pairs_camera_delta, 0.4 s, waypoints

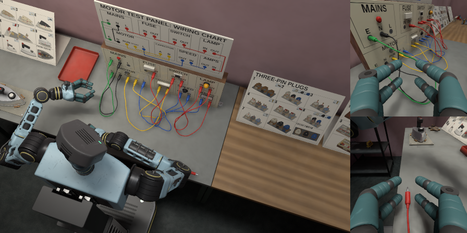R -443 89 1717, -87 -10 48, 31 -87 38, 23, tips 19 -20 131, 19 19 131, -19 19 131, -19 -20 131. L -401 -126 1696, 91 -13 40, 29 89 -36, 22, tips 19 19 131, 19 -19 131, -19 -19 131, -19 19 131. Base. Camera 1682, 2 -39 -92

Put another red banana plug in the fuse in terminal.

R: position x=-2 y=+3 z=+7 rotation rx=+0.1 ry=-0.1 rz=-0.5 grip=-3 thumb thumb_x=+0 thumb_y=+4 thumb_z=-1 index index_x=+0 index_y=-5 index_z=-1 middle middle_x=+0 middle_y=-5 middle_z=-1 ring ring_x=+0 ring_y=+5 ring_z=-1 | L: position x=+0 y=+0 z=+0 rotation rx=+0.0 ry=+0.0 rz=+0.0 grip=+1 thumb thumb_x=+0 thumb_y=+0 thumb_z=+0 index index_x=+0 index_y=+0 index_z=+0 middle middle_x=+0 middle_y=+0 middle_z=+0 ring ring_x=+0 ring_y=+0 ring_z=+0 | base forward=+0 left=-1 turn_left=+0.0
